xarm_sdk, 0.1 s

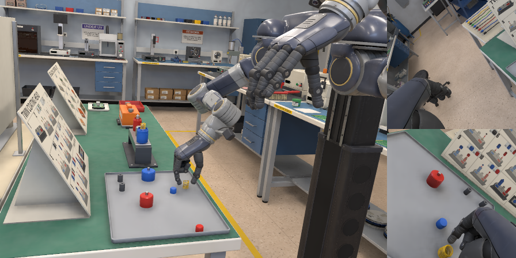R 377 -73 890, 0 0 -100, 100 0 0, 16, tips 15 25 125, 15 68 126, 7 44 74, -10 41 66, -21 39 59. L 361 381 1226, 0 0 -100, -100 0 0, 96, tips 15 12 123, 21 -106 124, 4 -106 125, -13 -107 122, -28 -104 102. Base. Camera 664 867 1314, -29 -92 -26, -96 28 8
right.set_servo_cartesian([377.3, -73.3, 890.4, -179.7, 0.1, 89.9])
right.set_gripper_position(139)
right.move_thumb(14.8, 25.2, 124.5)
right.move_index(15.0, 68.1, 125.6)
right.move_middle(6.7, 43.7, 73.7)
right.move_ring(-10.2, 40.6, 65.8)
right.move_little(-21.3, 39.3, 59.3)
left.set_servo_cartesian([361.4, 380.9, 1226.0, 179.8, 0.1, -90.3])
left.set_gripper_position(850)
left.move_thumb(15.1, 12.0, 123.1)
left.move_index(21.1, -105.7, 124.2)
left.move_middle(4.0, -106.2, 125.3)
left.move_ring(-12.5, -106.9, 121.5)
left.move_little(-28.1, -104.4, 102.2)
base.move(0.0, 0.0, 0.0)

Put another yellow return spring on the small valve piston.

right.set_servo_cartesian([377.1, -73.2, 889.9, -179.8, 0.1, 89.9])
right.set_gripper_position(126)
right.move_thumb(14.8, 27.6, 124.5)
right.move_index(14.9, 65.7, 125.6)
right.move_middle(6.6, 43.6, 73.7)
right.move_ring(-10.2, 40.6, 65.5)
right.move_little(-21.0, 39.2, 59.3)
left.set_servo_cartesian([361.4, 381.1, 1225.9, 179.8, 0.2, -90.3])
